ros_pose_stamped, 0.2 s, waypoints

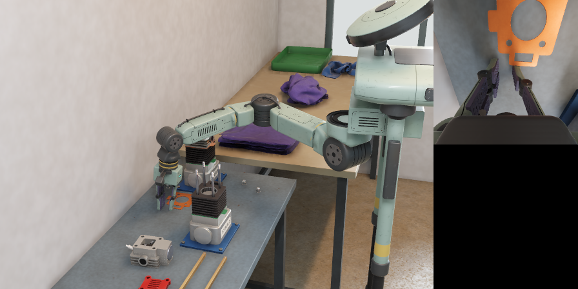R 814 29 20, 12 -1 -99, -99 6 -12, 24. Base. Camera 188 1638 992, 24 -88 -40, -97 -25 -3
pose: {position: {x: 0.8140, y: 0.0293, z: 0.0204}, orientation: {x: -0.685, y: 0.726, z: -0.042, w: 0.041}}
gripper: {position: 0.0241}
base: {forward: 0.0000, left: 0.0000, turn_left: 0.000}

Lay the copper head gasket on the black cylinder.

pose: {position: {x: 0.8175, y: 0.0158, z: 0.0184}, orientation: {x: -0.673, y: 0.738, z: -0.043, w: 0.040}}
base: {forward: 0.0001, left: 0.0002, turn_left: 0.001}
